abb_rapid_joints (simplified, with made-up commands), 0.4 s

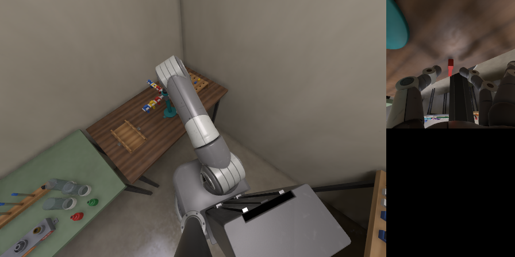R joints -12 61 -27 84 6 79 57, 576 -36 44, -39 10 -92, -25 -97 0, 42, tips 0 -34 176, 30 125 157, 0 31 178, -30 125 157. Torso joints 755. Base. Camera 3 133 868, 47 -18 -86, -36 -93 0
MoveAbsJ [-11.9,60.8,-26.6,83.5,6.1,79.2,57.4], v10, fine, tool0;
g_MoveTo 41.9;
Set_thumb [0.0,-34.0,175.7];
Set_index [30.3,124.6,157.1];
Set_middle [0.0,31.2,178.0];
Set_ring [-30.3,124.9,156.7];
Set_torso [755.3];
Set_base [0.0,0.0,0.0];

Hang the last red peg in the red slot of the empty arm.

MoveAbsJ [-11.4,62.8,-26.1,82.6,7.2,77.7,57.7], v50, fine, tool0;
g_MoveTo 42.1;
Set_thumb [0.0,-34.2,175.7];
Set_index [30.3,124.8,156.9];
Set_middle [0.0,31.3,178.0];
Set_ring [-30.3,124.8,156.7];
Set_base [-0.1,0.0,0.0];
